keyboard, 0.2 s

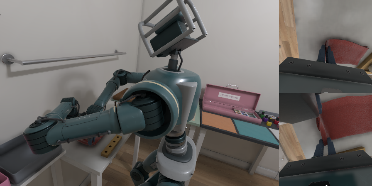R -208 540 605, -15 97 16, 37 -9 92, 14. L -296 539 636, 12 99 5, 37 -10 92, 6. Base. Camera 586, 4 36 93, 99 -10 0

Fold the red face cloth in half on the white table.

R> d5 r12 w11 k1 j1 x4 L> d6 r12 w12 k1 x1
